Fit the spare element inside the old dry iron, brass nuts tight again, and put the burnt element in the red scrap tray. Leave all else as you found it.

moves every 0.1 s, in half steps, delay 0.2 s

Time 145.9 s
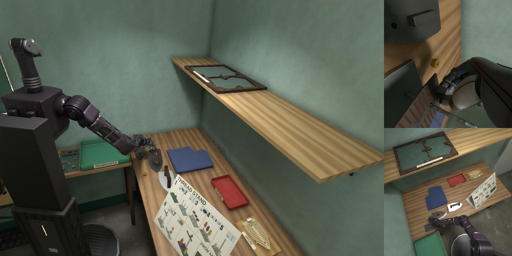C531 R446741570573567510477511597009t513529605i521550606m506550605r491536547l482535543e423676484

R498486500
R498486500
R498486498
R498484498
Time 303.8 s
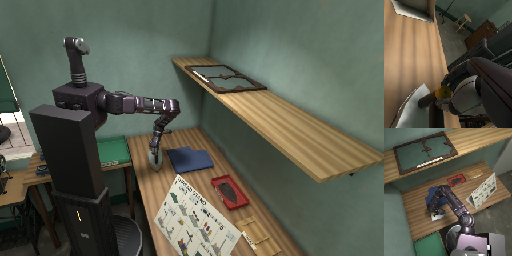C531 R456728538500600499454500411018t513523604i520554605m505554605r492533550l482533546e482635521

R498498498500620500500r500501498l500501499
R498498498502620500500
R498498498502620500500
R496498498500622500500
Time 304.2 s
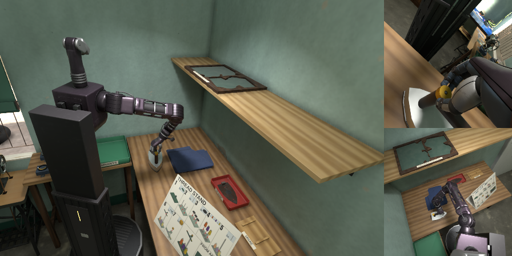C531 R456728538500600499403500474018t513523604i520554605m505554605r492534548l482533544e488634506

R496500498500622500500
R496500498502618500500r499501499l500501499
R496498498502620500500
R496498498502620500500
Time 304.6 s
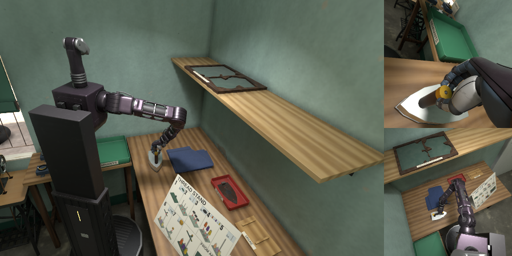C531 R456728538500600500416500554018t513523604i520554605m505554605r492534548l482534544e491631492

R496498498500622500500
R496500498500620500500
R496500500500620500500
R496500498500612498500
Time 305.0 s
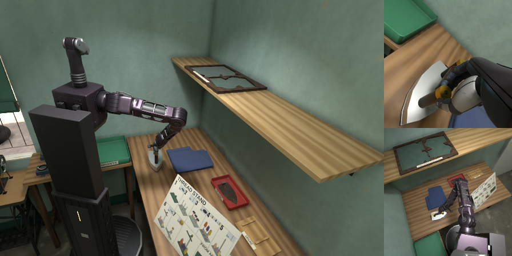C531 R456728538499600500483500599018t513524604i520554605m505554605r491535547l482535543e491631489

R496500498500596498500
R496500498500568498500
R496500498500534500500
R496500498500510500500
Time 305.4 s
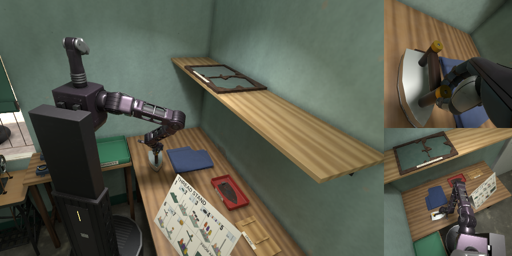C531 R456728538500600500547500588018t513524604i520555605m505554606r491535547l482535543e489638494

hold
hold
R498498500500494500500t501509498i499495499m500495498r500501500
R498498500500484500500t500503499i500498499m500498499
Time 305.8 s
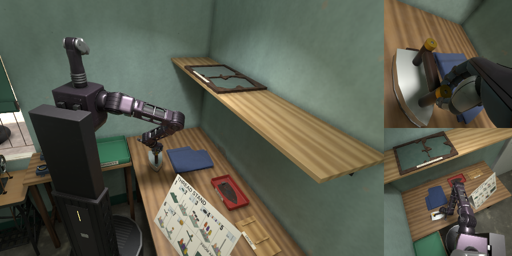C531 R456728538500600500552500585018t513524604i520555605m505554606r491535547l482535543e489639495

R498500500500464500500t500499500i500501500m500501500r500499500
R496500500500440500500t500497500i500503500m500503500r500499500
R496498500500414500500t500495500i500505500m500505500
R496498500502394500500t499494500i500506500m500507500r500500503l500500502
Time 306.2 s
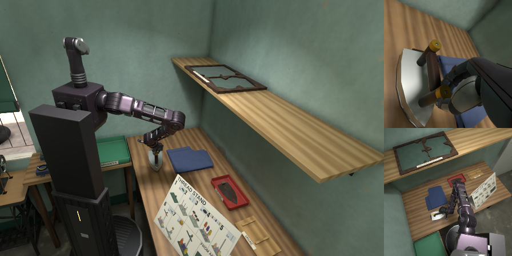C531 R456728538500600500532500595021t513523604i520556605m505556606r492535547l482535543e490636492

R498498500502384500500t499496500i500503500m500505499r500499503l500499503
R500500500500380500500m500502499r500499506l500500504
R500498500500378500500m500499500l500499504
R498498502500380500500e499500528
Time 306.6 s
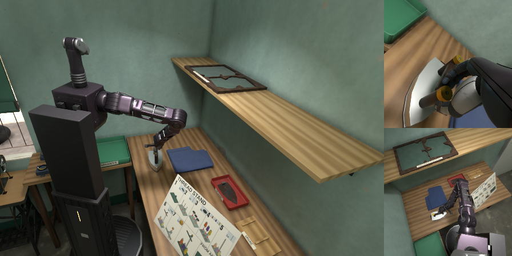C531 R456728537500600500458500591032t512517604i520561605m505562605r492534551l482534546e491630487

R498498502500380500500r500500502
R500500500498382498500l500500501
R498498500498380500500r500500502l501500501
R496498502498380500500
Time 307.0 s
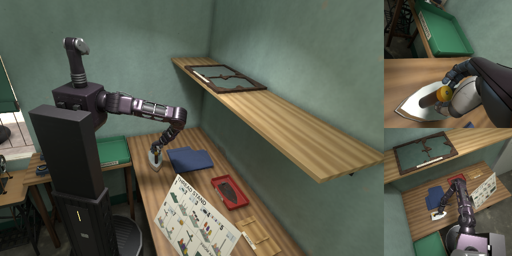C531 R456728537500600501405500531031t512517604i520561605m505561605r492533554l481533549e491632495

R496498502498380500500e478514583
R496498502498380500500
R496498500500380500500l500499501
R496500500500380500500
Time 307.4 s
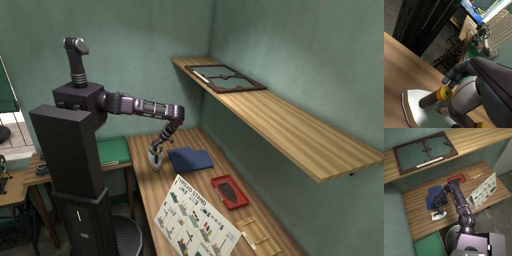C531 R456728538500600500413500451031t512517604i520561605m505561605r492533556l482533550e487635510

R494500501500380500500e466502572
R494500501500380498500
R494498501500380498500
R496498498500382498500
